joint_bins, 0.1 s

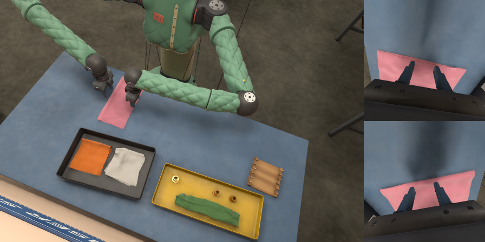R joints 110 46 -113 125 -83 71 163, 619 -134 57, 0 7 -100, -100 -4 0, 48. L joints 88 36 -88 121 89 -86 -3, 617 17 57, -1 -8 -100, 100 3 -1, 48. Torso joints 543. Base. Camera 1150 373 1089, -45 -8 -89, -35 93 9

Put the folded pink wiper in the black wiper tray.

127 127 128 128 127 127 129 111 126 127 128 128 126 130 128 111 128 128 128 128
